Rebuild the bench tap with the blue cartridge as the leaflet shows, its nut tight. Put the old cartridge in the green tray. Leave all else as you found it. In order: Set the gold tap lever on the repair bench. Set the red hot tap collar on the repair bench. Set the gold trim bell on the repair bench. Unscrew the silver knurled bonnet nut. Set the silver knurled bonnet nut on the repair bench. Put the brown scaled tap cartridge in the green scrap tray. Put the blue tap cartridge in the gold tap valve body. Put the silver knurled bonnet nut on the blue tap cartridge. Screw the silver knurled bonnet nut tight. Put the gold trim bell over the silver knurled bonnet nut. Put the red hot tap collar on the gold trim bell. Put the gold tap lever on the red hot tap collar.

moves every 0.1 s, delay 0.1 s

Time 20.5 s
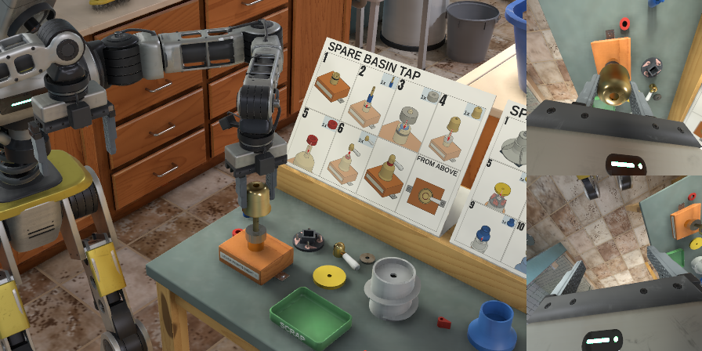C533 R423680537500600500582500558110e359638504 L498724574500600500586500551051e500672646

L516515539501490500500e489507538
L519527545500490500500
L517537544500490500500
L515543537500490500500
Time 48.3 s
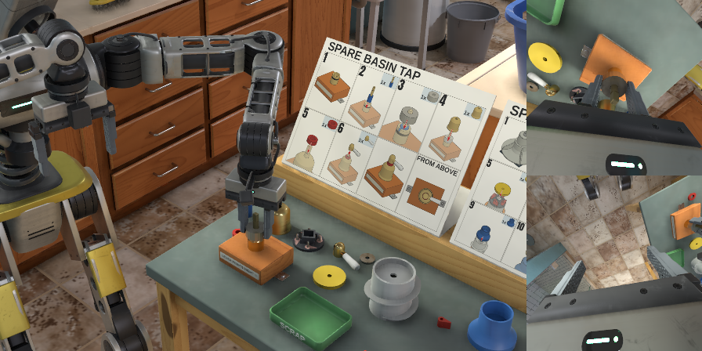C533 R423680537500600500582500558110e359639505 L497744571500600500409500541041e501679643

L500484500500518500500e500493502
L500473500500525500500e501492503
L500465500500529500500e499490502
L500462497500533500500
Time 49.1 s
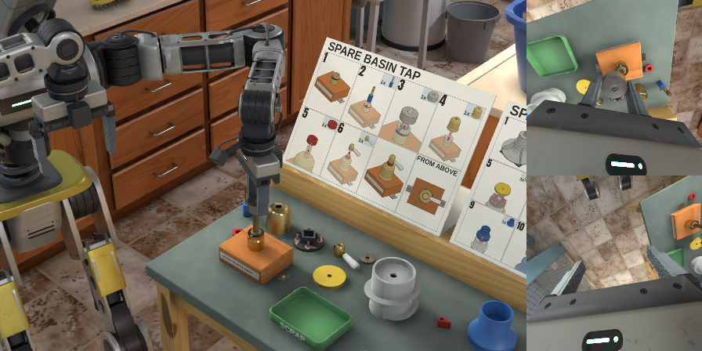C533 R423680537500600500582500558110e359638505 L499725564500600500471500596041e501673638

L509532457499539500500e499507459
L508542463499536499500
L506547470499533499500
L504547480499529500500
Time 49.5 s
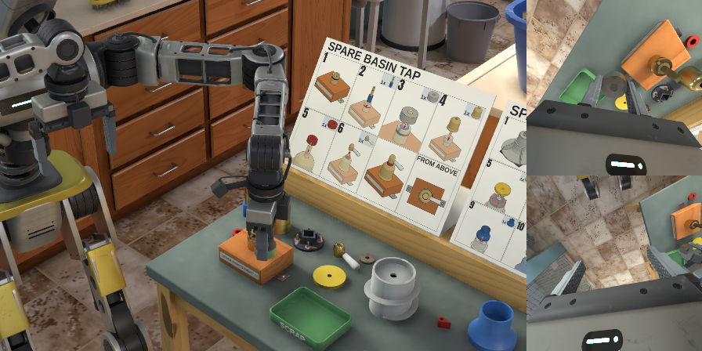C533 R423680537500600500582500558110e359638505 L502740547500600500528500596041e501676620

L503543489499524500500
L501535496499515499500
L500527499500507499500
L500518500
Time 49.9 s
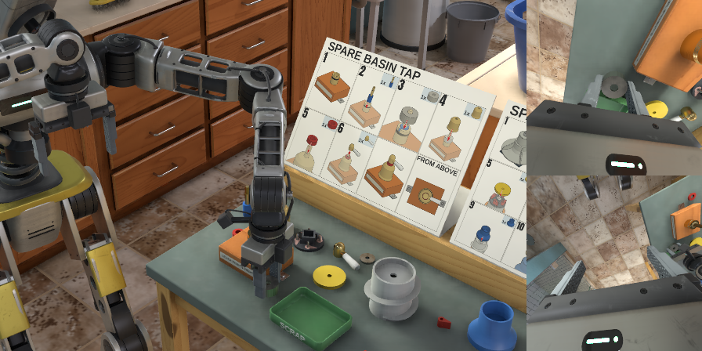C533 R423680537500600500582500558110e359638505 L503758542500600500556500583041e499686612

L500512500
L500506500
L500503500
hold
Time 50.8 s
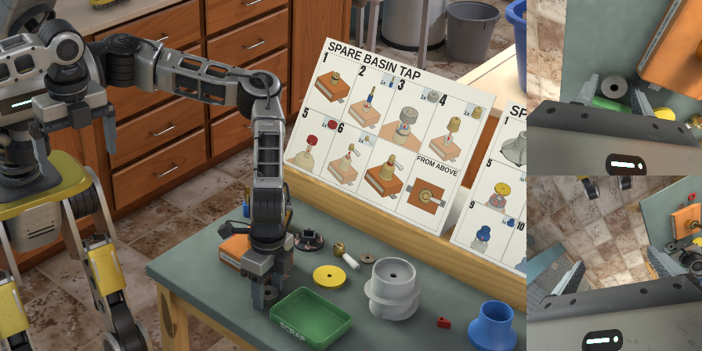C533 R423680537500600500582500558110e359638505 L503762542500600500556500583055e499687611

L500498500500501500500
L500492500500505500500
L500482502500509500500e503489504
L498467508500513500500e505481514
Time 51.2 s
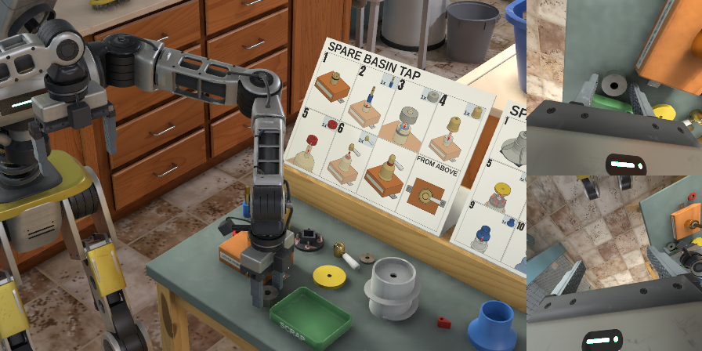C533 R423680537500600500582500558110e359638505 L503759542500600500560500580055e499687612

L497456517500516500500e506480521
L495453528500517500500e506481532
L493458538500518500500e505483540
L492464544500520500500
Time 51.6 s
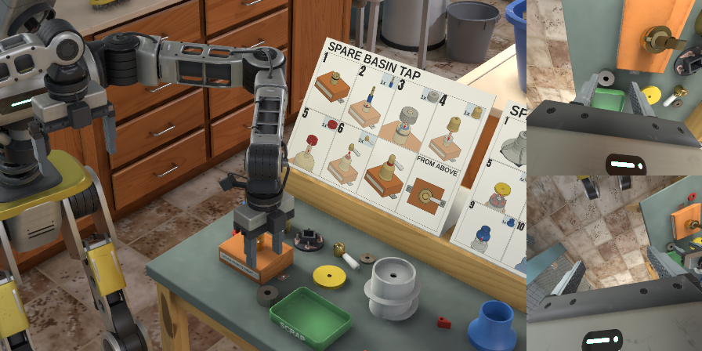C533 R423680537500600500582500558110e359638505 L501739554501600499580500560055e502676626

L491472546501521501500
L492486538501521501500
L494501526501521500500
L497515513501522500500
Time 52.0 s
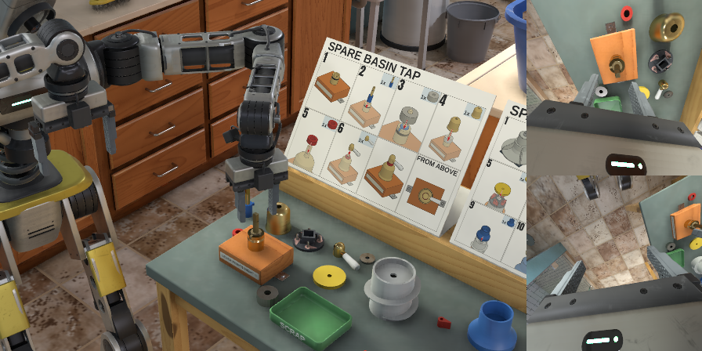C533 R423680537500600500582500558110e359638505 L497732570500600499595500532055e501675643

L500522504501522500500
L501519501500520500500
L500513500500517500500
L500507500500513500500
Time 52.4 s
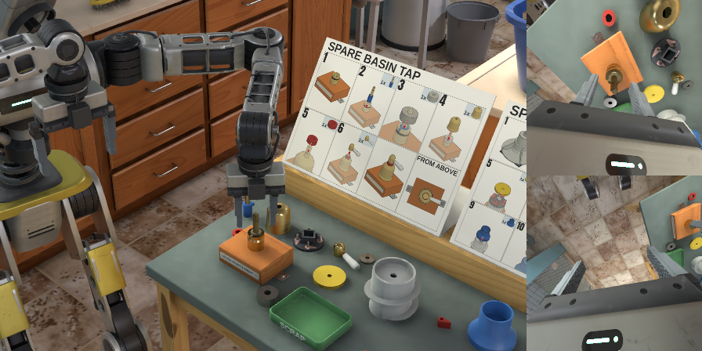C533 R423680537500600500582500558110e359638505 L497740571500600500600500502055e501677643

L500502500500508500500
hold
L500500500500501500500
hold
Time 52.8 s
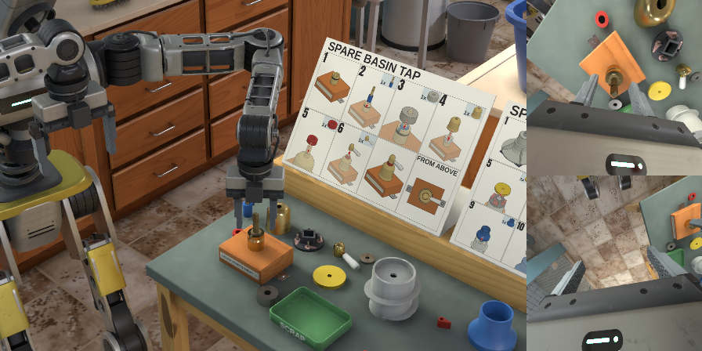C533 R423680537500600500582500558110e359638505 L497740571500600500600500494055e501677643

hold
L500500500500500500460
L500500500500500500460
L500500500500500500460
L500500500500500500484
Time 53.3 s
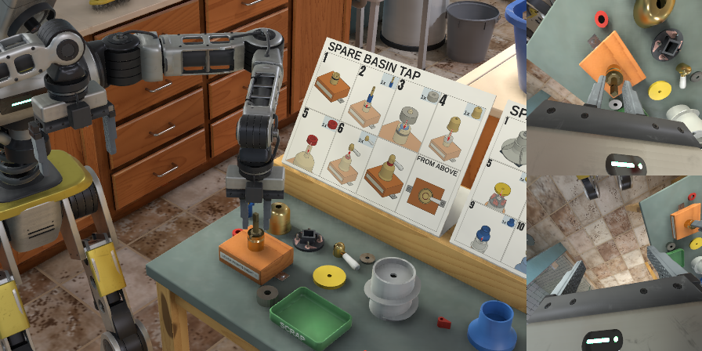C533 R423680537500600500582500558110e359638505 L497740571500600500600500494017e501677643

hold
hold
L500495500
L500487500
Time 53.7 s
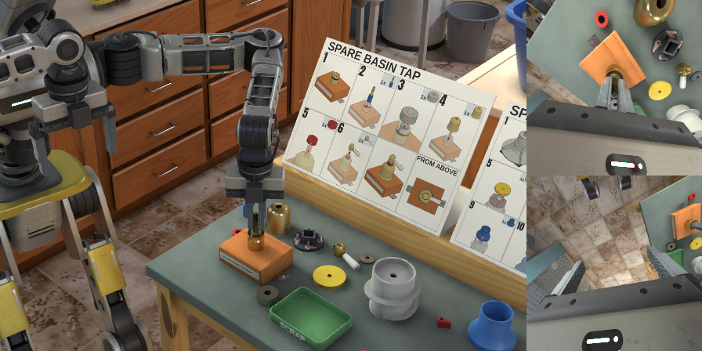C533 R423680537500600500582500558110e359638505 L497740571500600500600500494011e501677643

L500478500
L500471500
Re500500501 L505472491e501489491
L513481477
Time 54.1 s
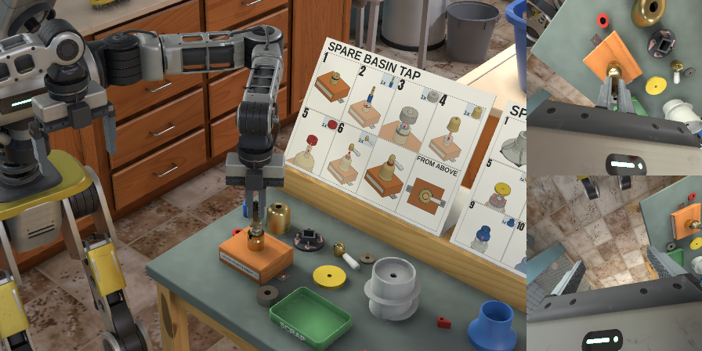C533 R423680537500600500582500558110e359638505 L497730571500600499600500494011e501674642

L521493463
L526505454
L528514450500500500500
L529519449
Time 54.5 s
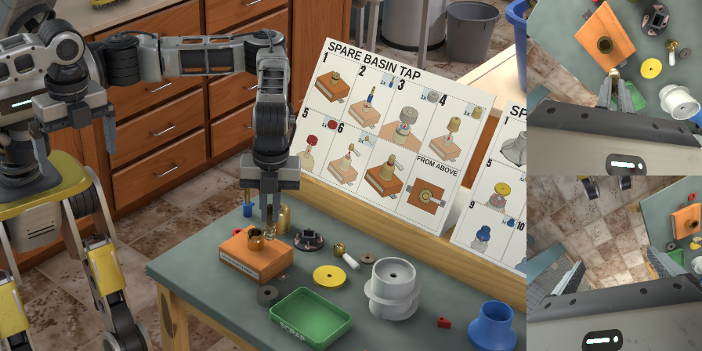C533 R423680537500600500582500558110e359638505 L507728554499600500600501494011e502674623

L528521452e491507447
L525522456e486506448
L521520463
L516517472
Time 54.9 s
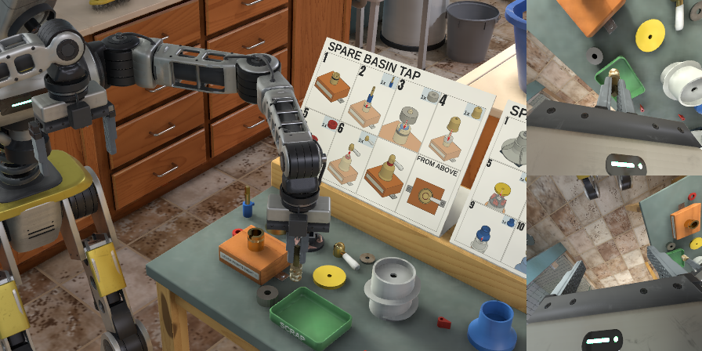C533 R423680537500600500582500558110e359638505 L519737534499600501600501494011e496677600

L511513482
L507511489
L504508494
L502505497
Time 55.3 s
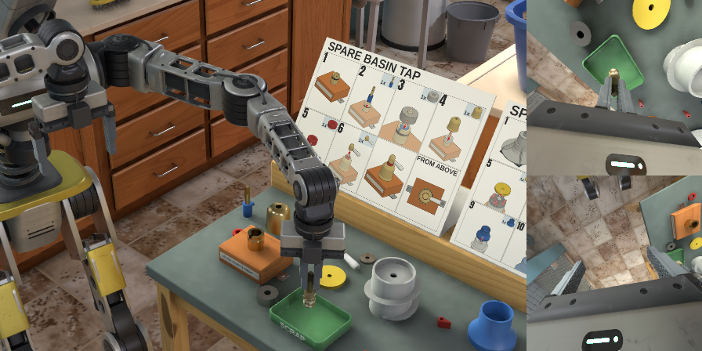C533 R423680537500600500582500558110e359638505 L523742527499600500600501494011e492680592

hold
hold
hold
L500505500
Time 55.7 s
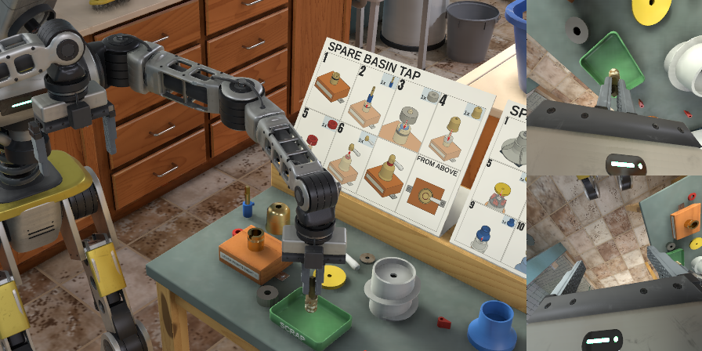C533 R423680537500600500582500558110e359638505 L523743526500600500600500494011e491681590

L500510500
L500514500
L500514500
L500511500
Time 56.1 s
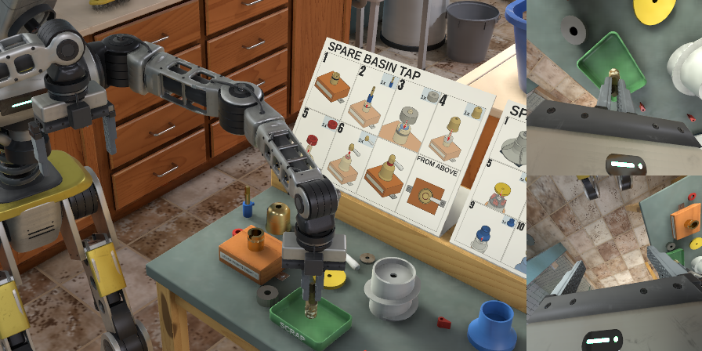C533 R423680537500600500582500558110e359638505 L523748526500600500600500494011e490683590

L500507500
L500504500
L500502500
hold
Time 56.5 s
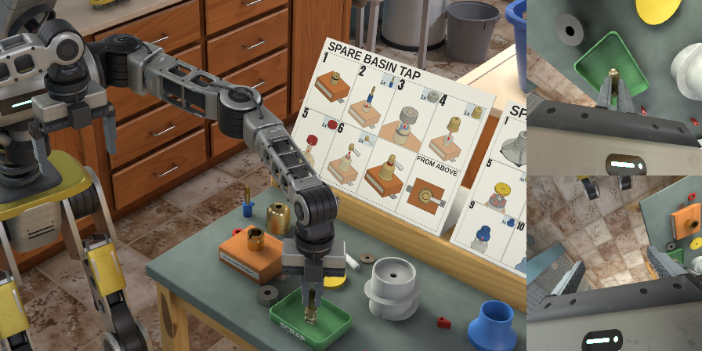C533 R423680537500600500582500558110e359638505 L523750526500600500600500494011e490684589

hold
L500500500500499500519
hold
L500500500500500500500
hold
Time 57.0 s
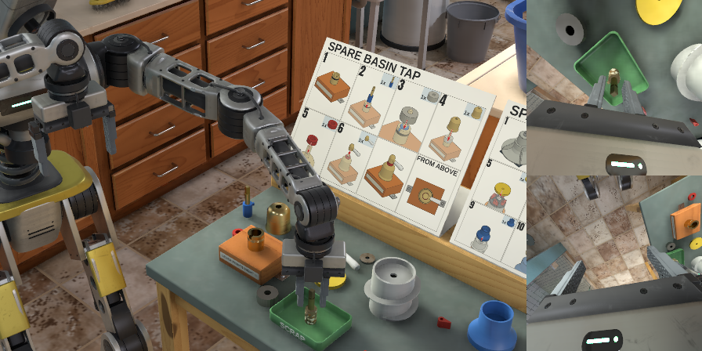C533 R423680537500600500582500558110e359638505 L523751526500600500600500494030e490685589

L500499500
L500491500
L500481501
L498472506500503500500
L496468513500506500500
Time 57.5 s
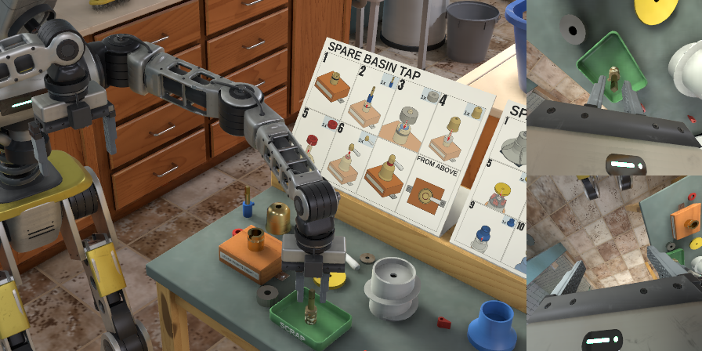C533 R423680537500600500582500558110e359638505 L523745527500600500600500494030e492681592

L491474526500509500500e520482538
L486482539500511500500
L483488548500513501500
L480492554500516501500
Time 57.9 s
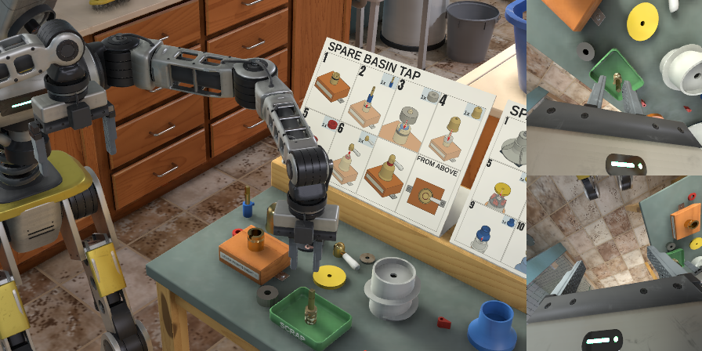C533 R423680537500600500582500558110e359638505 L519735537501600500598499481030e498676607

L479495558501519501500
L479498560501520500500
L479500560501521500500
L478502560501522501500
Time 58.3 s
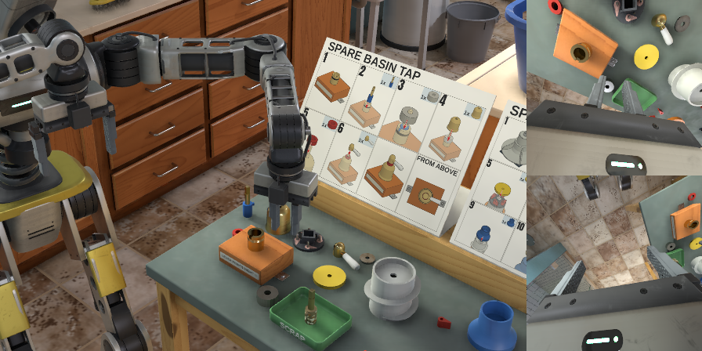C533 R423680537500600500582500558110e359638505 L509733565501600499588499452030e501676641

L478503559501522501500
L479505559501521501500
L479507558501520501500
L480508555500519501500
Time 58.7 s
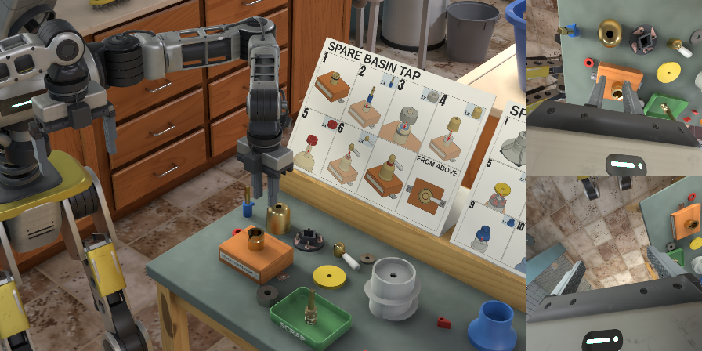C533 R423680537500600500582500558110e359638505 L501734588501600500571499429030e495676660

L483508547500517501500
Re500499500 L488508536501515501500e474502532
L492509524501511501500
L495508514500506500500
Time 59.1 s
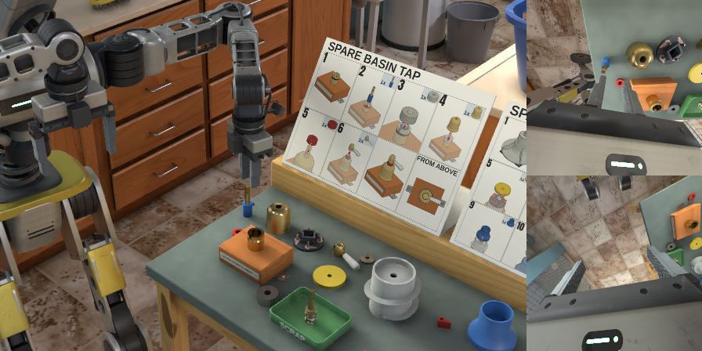C533 R423680537500600500582500558110e359638505 L493737609500600499548499413030e480677681

L497507508
L499505503
hold
hold
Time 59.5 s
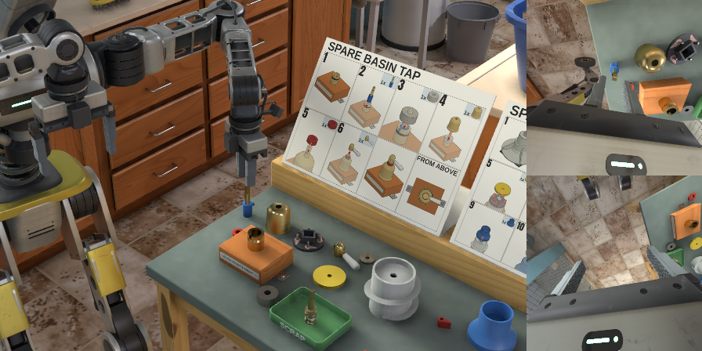C533 R423680537500600500582500558110e359638505 L492740612500600499545499411030e479676683

L500500500
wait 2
L500507499
L500514499
L500515499
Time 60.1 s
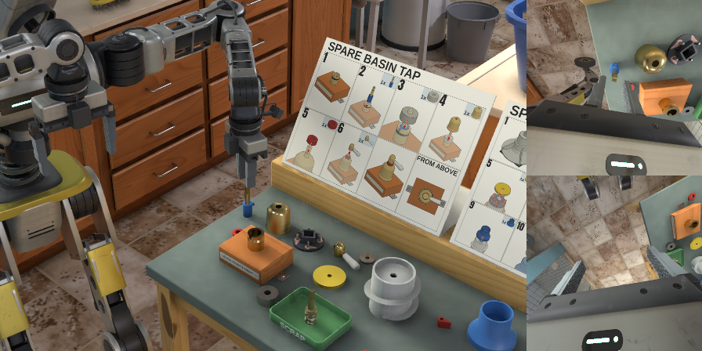C533 R423680537500600500582500558110e359638505 L492742612500600499546499411030e479676682

L500513500
L500509500
L500504500
L500501500
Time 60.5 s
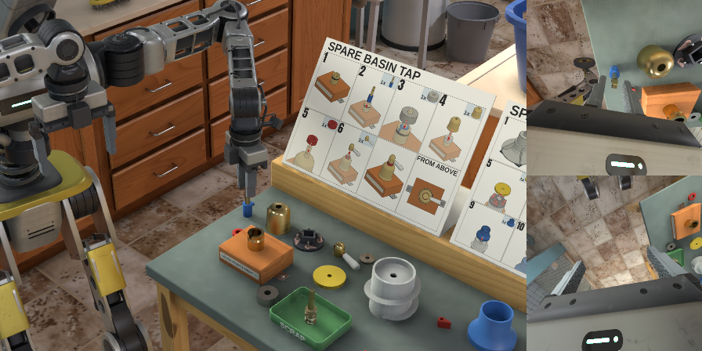C533 R423680537500600500582500558110e359638505 L492747612500600500546500411030e480676682

hold
hold
L500500500501500500470
hold
hold
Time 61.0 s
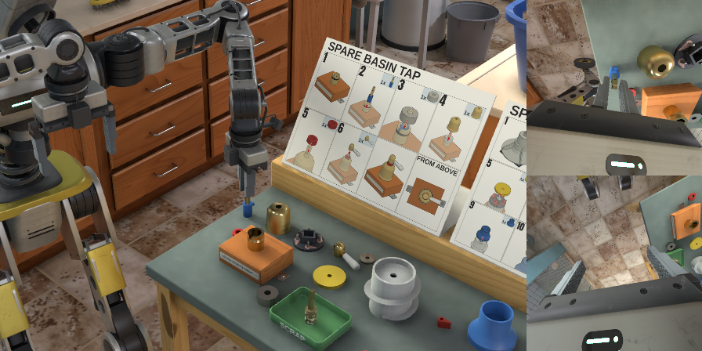C533 R423680537500600500582500558110e359638505 L492747612500600500546500411008e480676681

hold
L500495500500497500500
L500487500500492500500
L501475495500480500500
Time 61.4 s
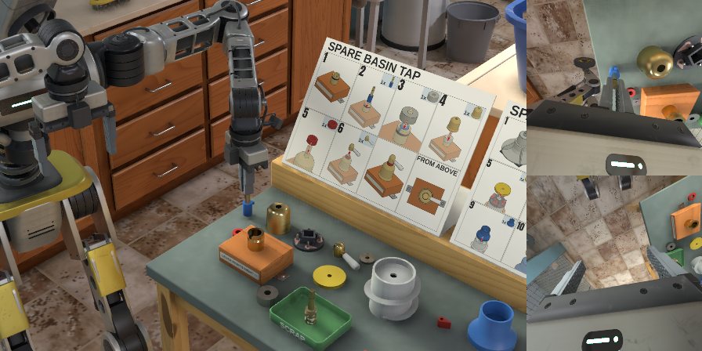C533 R423680537500600500582500558110e359638505 L492746612500600500549500413008e481676681

L501462488500464500500
L502458480500452500500
L504462473500447500500
L505469467500446501500
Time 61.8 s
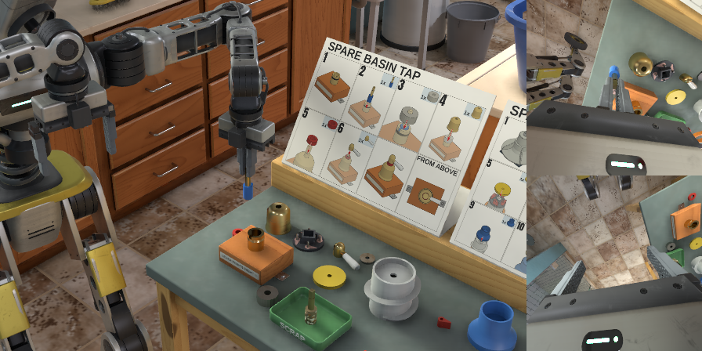C533 R423680537500600500582500558110e359638505 L493728604500600500593500463008e486676676

L505476465500446501500
L504482465500446500500
L504487466500446499500
Re500500500 L504492469500445500500e513493469
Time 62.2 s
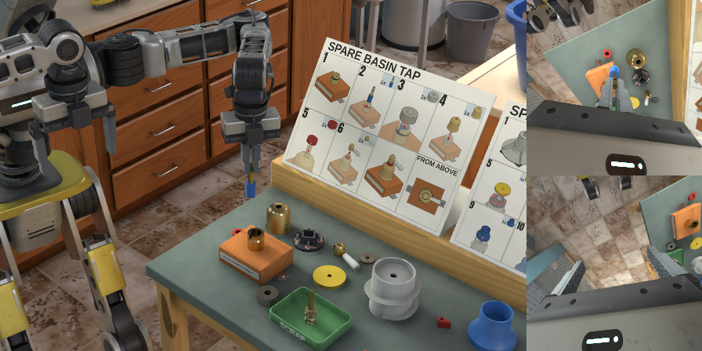C533 R423680537500600500582500558110e359638505 L495719589500600500590500543008e495675660

L504497472500445500500
L503499475499446499500
L502504478499446499500
L503507481500446500500
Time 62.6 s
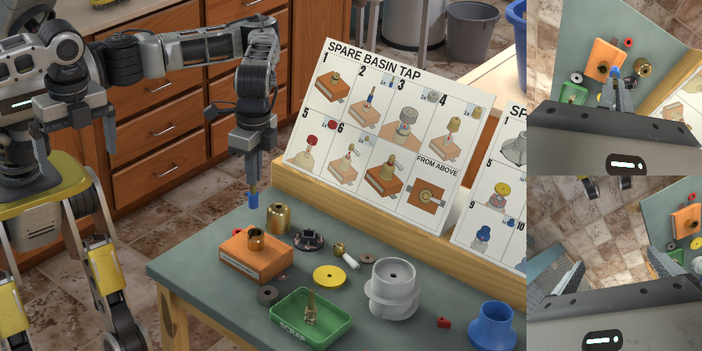C533 R423680537500600500582500558110e359638505 L496719577500600500529500596008e499673649

L502509484500446500500e503497485
L501510489500448500500
L501509493499453500500
L501509496499460500500
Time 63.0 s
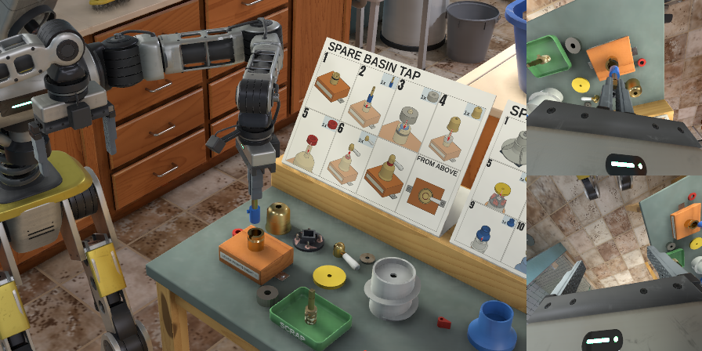C533 R423680537500600500582500558110e359638505 L497723572499600501461499592008e500672644

L501507498500469500500
L500505499500479500500
L500505499500489499500
L500504500500495500500
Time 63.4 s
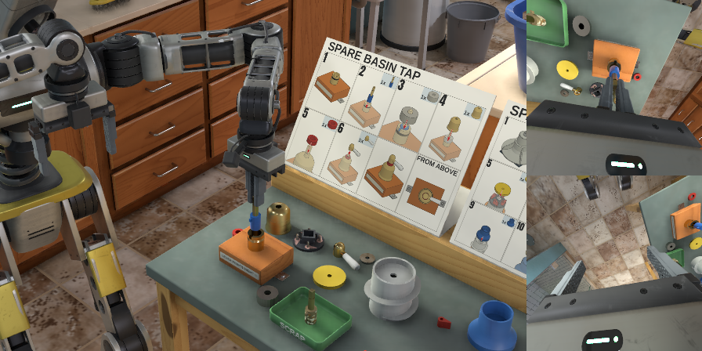C533 R423680537500600500582500558110e359638505 L497726571500600500427500569008e500673643

L500502500
L500501500500500500500
hold
hold
hold
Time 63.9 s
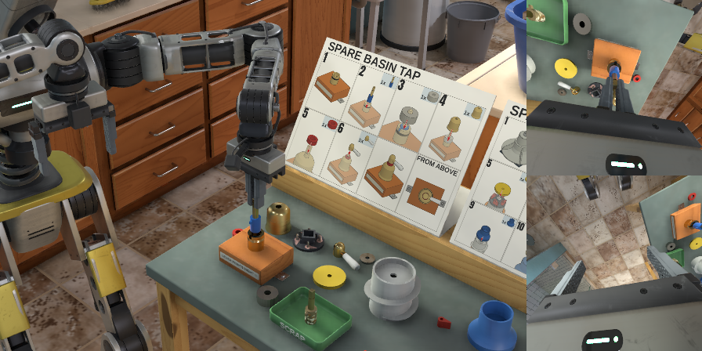C533 R423680537500600500582500558110e359638505 L497727571500600500426500567008e500674643

L500501500
L500503500
L500505500
L500505500
L500505500
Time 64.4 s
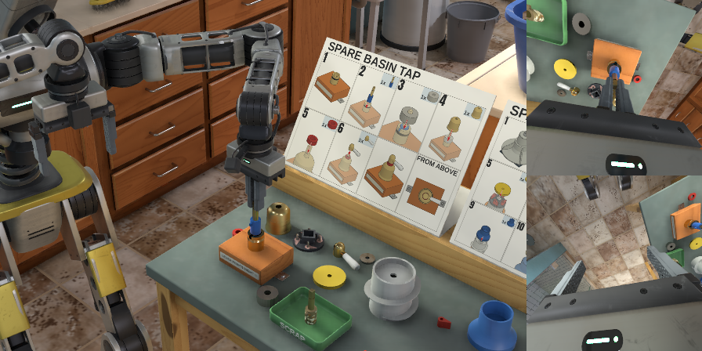C533 R423680537500600500582500558110e359638505 L497728571500600500426500567008e501674643

L500505500
L500505500
L500505500
L500506500
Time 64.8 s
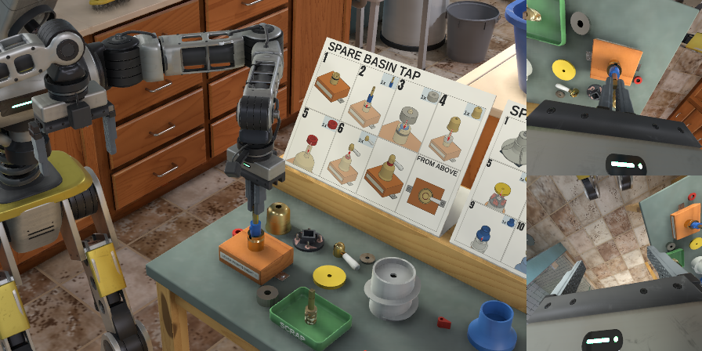C533 R423680537500600500582500558110e359638505 L497731571500600500426500567008e501675643

L500506500
L500505500
L500505500
L500505500
